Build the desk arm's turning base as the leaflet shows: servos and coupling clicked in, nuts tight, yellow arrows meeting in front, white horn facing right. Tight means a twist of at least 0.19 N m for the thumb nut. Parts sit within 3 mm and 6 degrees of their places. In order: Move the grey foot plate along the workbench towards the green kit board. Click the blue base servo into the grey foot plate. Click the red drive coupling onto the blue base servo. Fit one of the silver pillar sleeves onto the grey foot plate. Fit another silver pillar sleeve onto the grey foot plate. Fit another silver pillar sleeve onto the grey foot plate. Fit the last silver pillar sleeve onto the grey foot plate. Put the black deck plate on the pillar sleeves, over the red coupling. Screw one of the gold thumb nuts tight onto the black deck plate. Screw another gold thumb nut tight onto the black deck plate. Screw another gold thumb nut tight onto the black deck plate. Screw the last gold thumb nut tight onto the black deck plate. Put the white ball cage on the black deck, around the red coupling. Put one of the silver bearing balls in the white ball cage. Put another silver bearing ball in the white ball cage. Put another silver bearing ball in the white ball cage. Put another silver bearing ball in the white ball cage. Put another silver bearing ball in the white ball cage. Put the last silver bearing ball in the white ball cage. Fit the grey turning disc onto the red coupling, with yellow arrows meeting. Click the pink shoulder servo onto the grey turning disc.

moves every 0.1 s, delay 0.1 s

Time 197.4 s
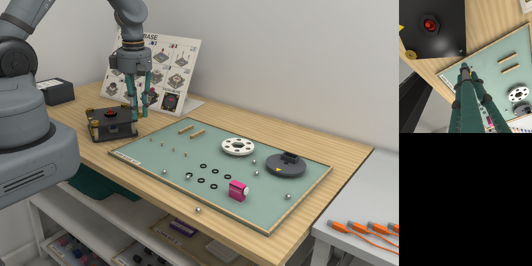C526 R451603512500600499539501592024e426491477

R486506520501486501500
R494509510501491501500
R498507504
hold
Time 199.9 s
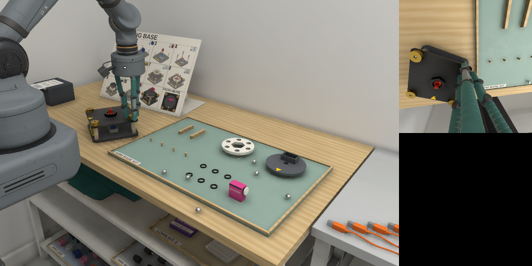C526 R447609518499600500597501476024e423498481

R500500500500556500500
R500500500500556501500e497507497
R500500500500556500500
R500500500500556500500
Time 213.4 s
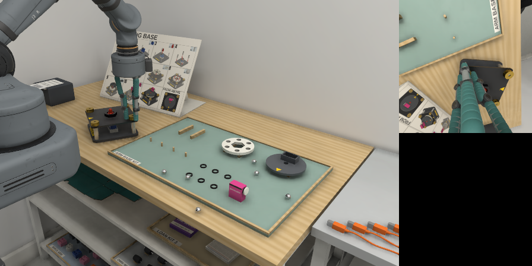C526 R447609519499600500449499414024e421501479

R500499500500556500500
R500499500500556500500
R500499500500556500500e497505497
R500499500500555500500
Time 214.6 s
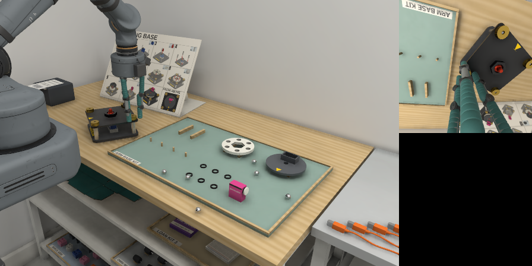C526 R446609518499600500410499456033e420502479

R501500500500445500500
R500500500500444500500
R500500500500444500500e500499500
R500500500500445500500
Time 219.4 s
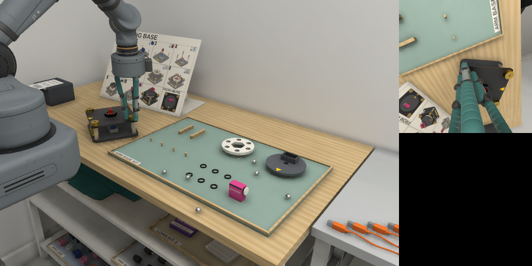C526 R447609519499600500449500414024e421502479

R500501500500555500500
R500501500500556500500
R500501500500556500500
R500501500500556500500e496506496
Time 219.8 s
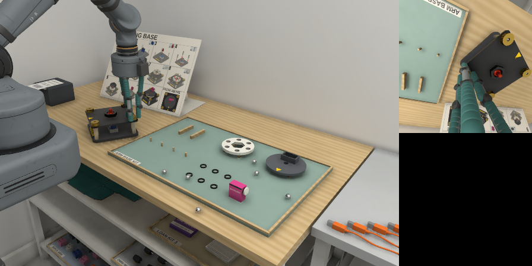C526 R446609519499600500402499479024e420503479

R500501500500556500500
R500501499500548500510
R500501500500510500509
R500500500500468500500
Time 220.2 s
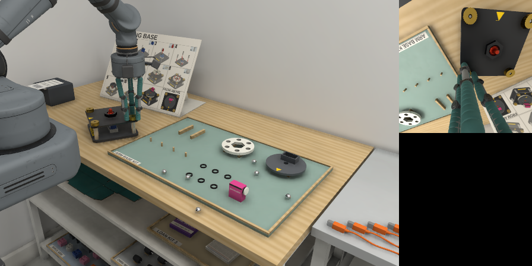C526 R446610518499600500406499534032e419504478

R500500500500448500500
R499500500500444500500
R500500500500444500500
R500500500500444500500e500499500
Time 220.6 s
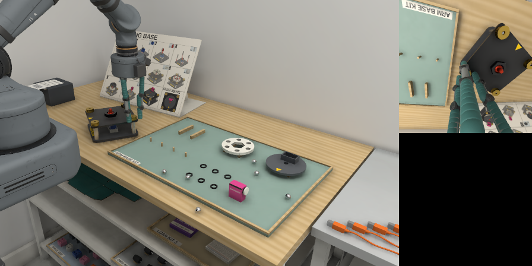C526 R446610518499600500410500456033e420502479

R500501500500445500500
R500500500500445500500
R500500500500445500500
R500500501500444500500
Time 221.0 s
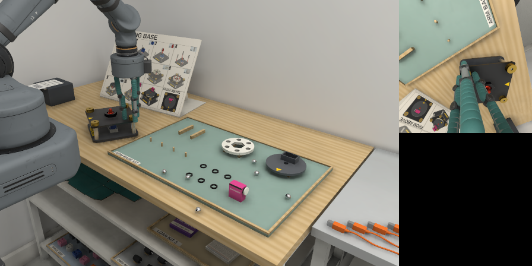C526 R446610518500600500471500404033e421501480

R500501500500444500500
R501501500500444500500
R501501499500444500500e503498501
R502501499500444501500
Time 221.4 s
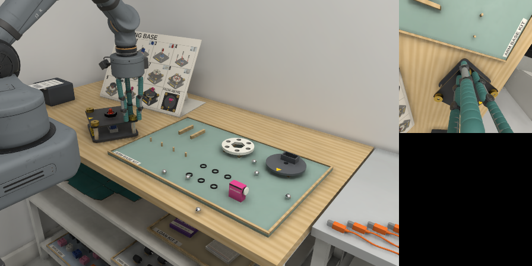C526 R446610519500600500551500414033e421500481

R502501499500444500500
R502501500500445500500
R499501499500444500500e501500501
R498501498500444500500
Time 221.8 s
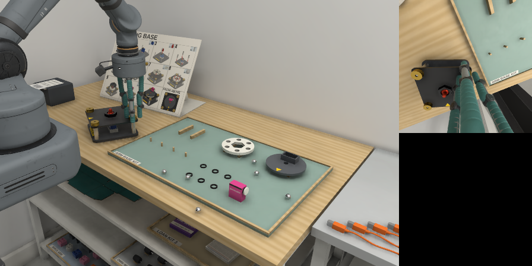C526 R447610519499600500598501480033e423499481

R498501498500444500500
R500502499500445500500
R501502499500445500500
R502502497500444499500
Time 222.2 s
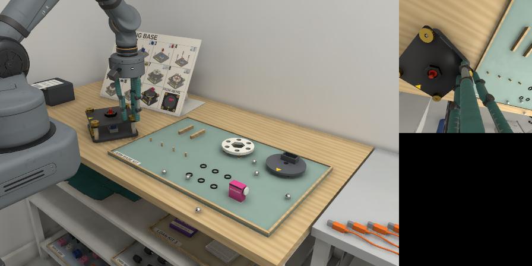C526 R446610519499600500581501558033e424497482

R501502499500444499500
R502502499500444500500e504499501
R503502499500444500500
R503502499500447500486
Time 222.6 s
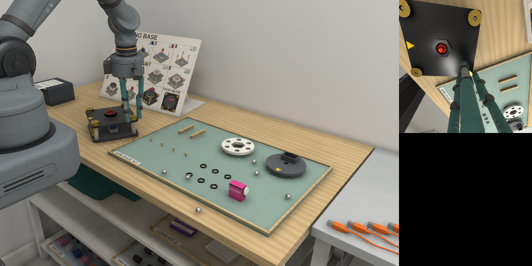C526 R446610519500600500512500599033e425496483

R501502499500465500500
R499502498500484500500
hold
hold
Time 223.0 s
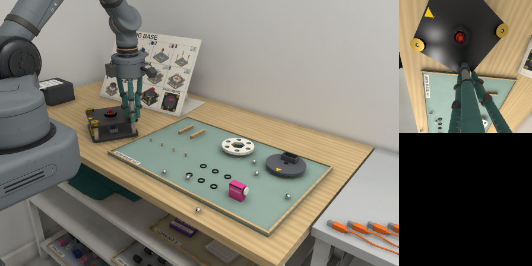C526 R447610518499600501478499598024e426495483

hold
R500502500499522500500
R499502500499543500500
R499502500499552500500
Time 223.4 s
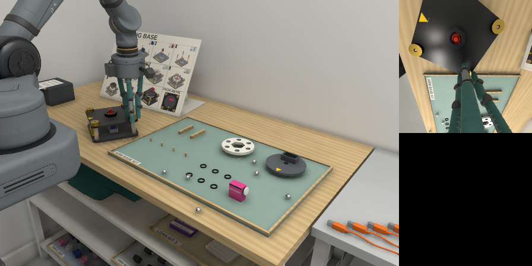C526 R447610518499600500508500600024e426495483

R499502500500553500500e494506498
R500502500500554500500
R499502500500554500500
R500502500500553500500
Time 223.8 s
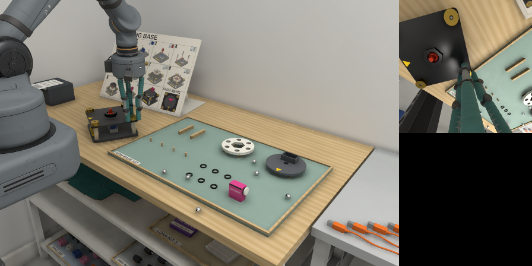C526 R447610518499600500575501566024e424497482

R500502500500553500500
R500502500500553500500
R499502500500553500500
R500502500500553500500e496505497
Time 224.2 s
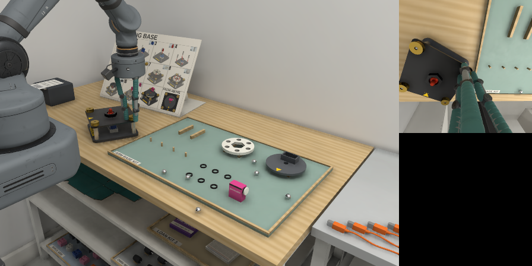C526 R447610518499600500600501495024e423498482

R500502500500553500500
R500502500500554500500
R500502500500553500500
R500502500500553500500
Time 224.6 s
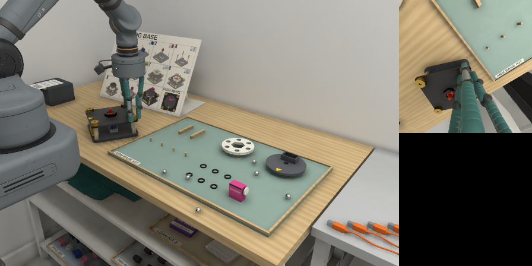C526 R447610518499600500568501427024e422500481

R500502500500553500500
R499502500500553500500
R499502500500553500500e496505497
R499502500500553500500
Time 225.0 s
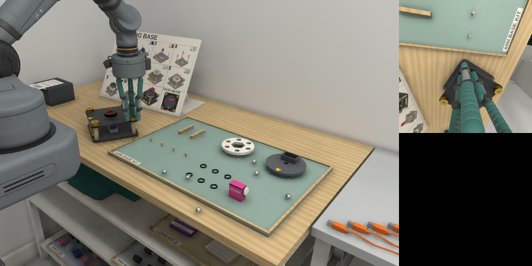C526 R447610518499600500498500400024e421501480

R500502500500553500500
R500502500500553500500
R500502500500553500500
R500502500500553500500e496506496
